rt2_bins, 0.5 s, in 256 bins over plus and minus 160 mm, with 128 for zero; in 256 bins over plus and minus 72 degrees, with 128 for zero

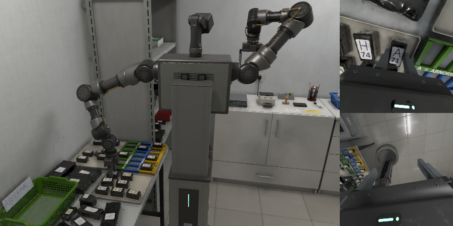R 339 -307 1389, 0 0 -100, 0 -100 0, 110. L -22 470 785, -1 -1 -100, 100 -3 -1, 37. Base. Camera -1336 -99 1729, 91 15 -37, 16 -99 -1

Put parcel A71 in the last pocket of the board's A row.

0 128 128 128 128 128 128 0 145 128 168 128 128 128 176 128 128 128
